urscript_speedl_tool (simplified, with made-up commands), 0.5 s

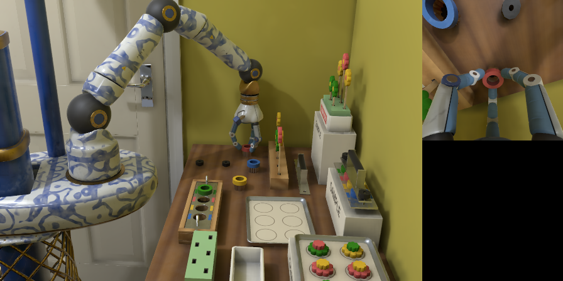R 118 573 1369, -1 100 0, -53 -1 85, 35, tips 0 -25 147, 22 13 147, -22 13 147. Base. Camera 608, 0 38 93, 100 0 0

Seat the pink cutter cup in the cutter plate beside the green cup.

speedl(in_tool([0.000, 0.001, -0.012, 0.00, 0.00, 0.00]), a=5)
rq_move(222)
set_thumb([0.000, 0.007, -0.002])
set_index([-0.008, -0.005, -0.003])
set_middle([0.009, -0.006, -0.003])
set_base([0.000, 0.000, 0.000])
